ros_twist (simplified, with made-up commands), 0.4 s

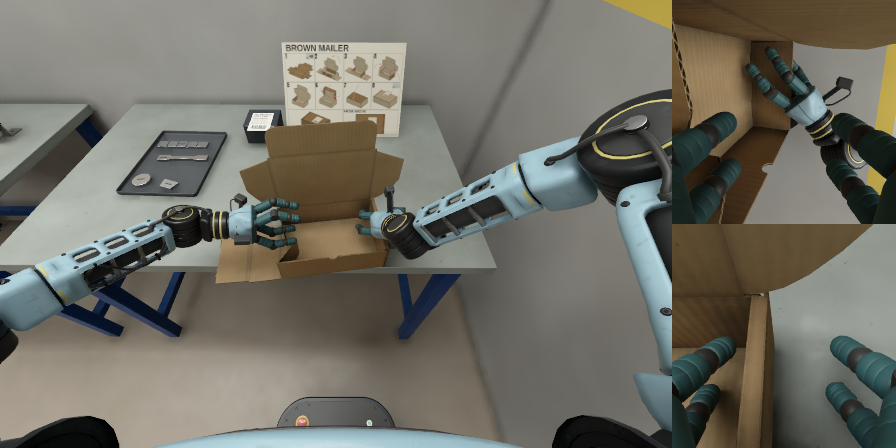R 572 -115 886, 74 10 -67, 14 -99 0, 62, tips 19 -39 131, 19 38 131, -19 38 131, -19 -55 130. L 494 100 961, 19 -96 -22, 5 -22 98, 62, tips 19 39 131, 19 -39 131, -19 -39 131, -19 39 131. Base. Head 0 52. Camera 126 0 1434, 61 0 -79, 0 -100 0

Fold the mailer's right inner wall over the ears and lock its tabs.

right_twist: {linear: {x: -0.041, y: 0.034, z: 0.152}, angular: {x: -0.04, y: 0.39, z: -0.04}}
right_gripper: {position: 0.062}
right_thumb: {thumb_x: 0.000, thumb_y: 0.000, thumb_z: 0.000}
right_index: {index_x: 0.000, index_y: 0.000, index_z: 0.000}
right_middle: {middle_x: 0.000, middle_y: 0.000, middle_z: 0.000}
right_ring: {ring_x: 0.000, ring_y: 0.018, ring_z: 0.000}
left_twist: {linear: {x: 0.000, y: 0.000, z: 0.000}, angular: {x: 0.00, y: 0.00, z: 0.00}}
left_gripper: {position: 0.069}
left_thumb: {thumb_x: 0.000, thumb_y: 0.000, thumb_z: 0.000}
left_index: {index_x: 0.000, index_y: 0.000, index_z: 0.000}
left_middle: {middle_x: 0.000, middle_y: 0.000, middle_z: 0.000}
left_ring: {ring_x: 0.000, ring_y: 0.000, ring_z: 0.000}
cmd_vel: {linear: {x: 0.000, y: 0.000}, angular: {z: 0.000}}
head: {pan: 0.00, tilt: 0.00}
